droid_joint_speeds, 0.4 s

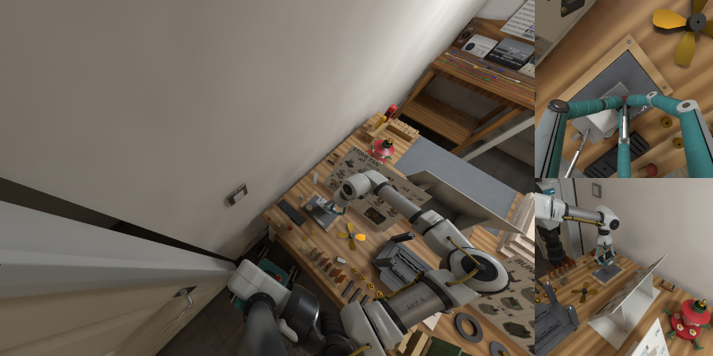R joints 116 34 -121 99 -74 69 52, 514 -92 114, 1 1 -100, -100 -10 -1, 7, tips 0 -8 199, 9 5 198, -9 6 198. Torso joints 318. Base. Camera 84 28 1024, 39 26 -88, 54 -84 0

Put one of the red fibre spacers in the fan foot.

[0.00, 0.00, 0.00, 0.00, 0.00, 0.00, 0.00, 0.89, 0.000, -0.026, 0.004, 0.026, 0.015, 0.008, -0.022, 0.014, 0.006, 0.000, 0.000, 0.000, 0.000]
